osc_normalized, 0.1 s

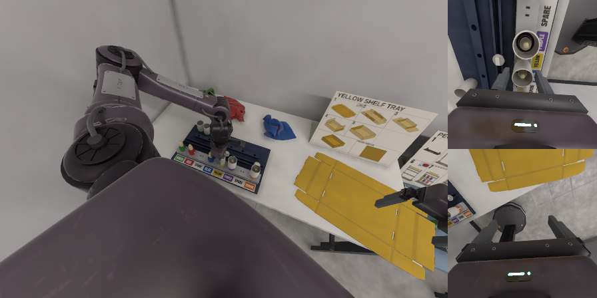R 452 -239 1140, 0 0 -100, 0 -100 0, 110. L 356 310 910, 0 0 -100, -93 -36 0, 54. Base. Head 44 57. Camera 106 49 1540, 39 38 -84, 69 -72 0

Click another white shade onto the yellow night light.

[0.000, 0.000, 0.000, 0.000, 0.000, 0.000, -1.00, 0.000, 0.000, 0.000, 0.000, 0.000, 0.000, -0.03, 0.000, 0.000, 0.000, 0.000, 0.000]
